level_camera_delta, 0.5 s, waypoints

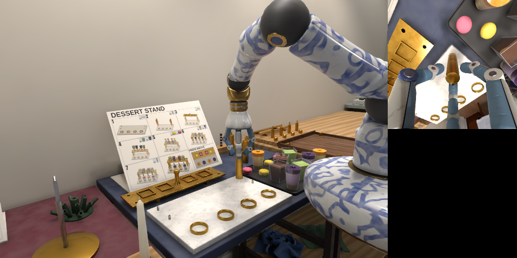R 145 286 873, 0 100 0, 75 0 -66, 34, tips 0 -25 146, 22 11 146, -21 14 146. Base. Camera 399, -1 22 98, 100 4 0

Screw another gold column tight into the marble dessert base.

R519418555500473500504t500498500i502502500m498500500 B500500500
